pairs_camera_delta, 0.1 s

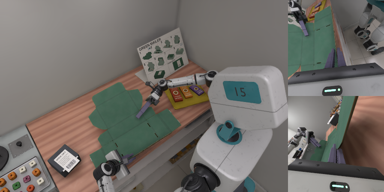R -36 124 1280, -62 75 -22, -19 14 97, 3. L -64 324 1109, 42 2 91, 54 80 -27, 11. Base. Camera 1108, 0 -67 -74

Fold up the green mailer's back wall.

R: position x=+3 y=+3 z=+3 rotation rx=+8.2 ry=-7.9 rz=+1.1 grip=-3 | L: position x=+12 y=-1 z=+5 rotation rx=-0.5 ry=-2.3 rz=-1.2 grip=+31 | base forward=+0 left=+0 turn_left=+0.0
